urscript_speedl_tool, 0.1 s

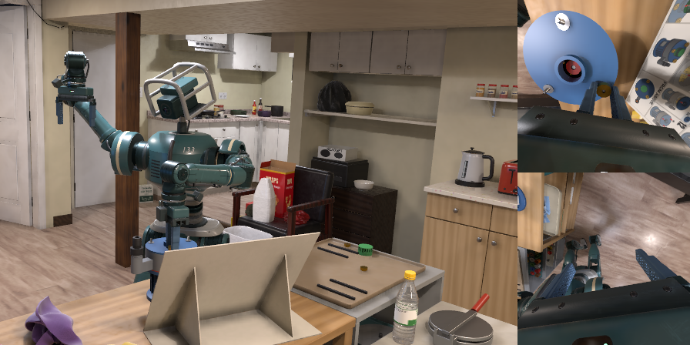R -627 185 1812, 0 100 0, -98 0 20, 110. L -218 476 1396, 0 100 -1, 52 0 -85, 25. Base. Camera 652, 1 18 98, 100 -5 0

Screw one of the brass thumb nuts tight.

speedl(in_tool([0.000, 0.000, 0.000, 0.00, 0.00, 0.00]), a=5) # right
rq_move(0) # right
speedl(in_tool([0.002, -0.002, 0.001, 0.01, 0.00, 1.00]), a=5) # left
rq_move(218) # left
set_base([0.000, 0.000, 0.00])
